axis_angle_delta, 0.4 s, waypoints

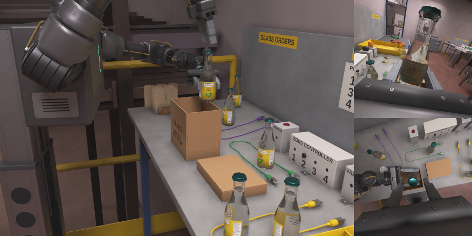R 494 1 402, 25 5 -97, 19 -98 0, 54. L 494 -7 253, 2 -100 -9, -100 -2 0, 53. Base. Camera 286 -1029 504, 9 94 -33, 99 -10 0

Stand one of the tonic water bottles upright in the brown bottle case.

right position: -0.1 0.0 0.1
left position: 0.0 0.0 -0.3; rotation: -0.63 -0.44 0.64 0.2; gripper: 4.3
base: 0.0 0.0 0.0
